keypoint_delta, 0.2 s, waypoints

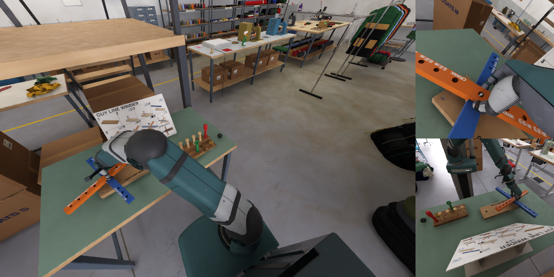R -535 665 358, -11 98 -14, -80 -1 60, 17, tips 15 24 124, 15 69 125, 6 45 63. Base. Head -25 47. Camera 753, 0 73 69, 100 0 0

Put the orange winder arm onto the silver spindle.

R500500500504501497496501503t500498500i500501500m500500500 E501500
